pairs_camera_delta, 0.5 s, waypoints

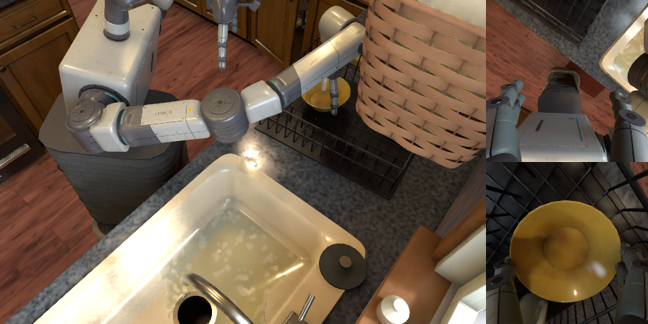R 250 -214 1152, 4 57 82, -20 -80 56, 126, tips 0 -81 141, 12 80 143, -12 76 145. L -42 -301 968, 0 57 82, -12 81 -57, 126, tips 0 75 145, 12 -74 147, -12 -74 147. Camera 1050, 0 -57 -82

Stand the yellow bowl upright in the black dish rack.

R: position x=+0 y=+2 z=+3 rotation rx=+0.5 ry=+0.1 rz=+0.0 thumb thumb_x=+0 thumb_y=+20 thumb_z=+7 index index_x=+0 index_y=-16 index_z=+6 middle middle_x=+0 middle_y=-16 middle_z=+6 | L: position x=+0 y=+0 z=+0 rotation rx=+0.1 ry=+0.0 rz=+0.0
